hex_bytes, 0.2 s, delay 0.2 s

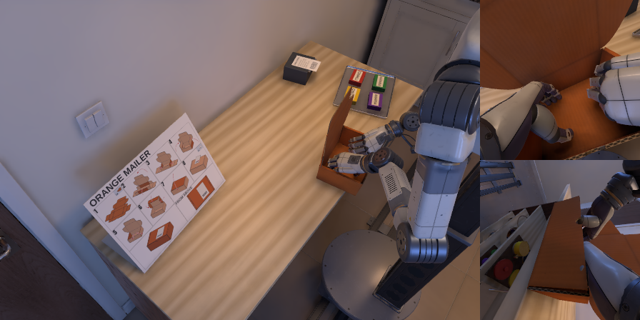R 437 1086 904, -57 75 34, -65 -15 -75, 0, tips 11 53 121, 19 55 126, 4 57 127, -12 51 122, -28 53 109. L 382 1080 810, 6 97 23, 89 5 -46, 67, tips 15 -6 124, 21 -88 125, 4 -89 126, -13 -89 121, -24 -79 111. Base. Camera 1103, 0 78 62, 100 0 0

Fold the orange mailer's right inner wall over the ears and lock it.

7C87FB7BA8AC88D78CC8580E78680280A82E7FD7FF8108018008187FF8008238008008008008008008004B080080080080080080080080080080080080081C7F17FC800800800
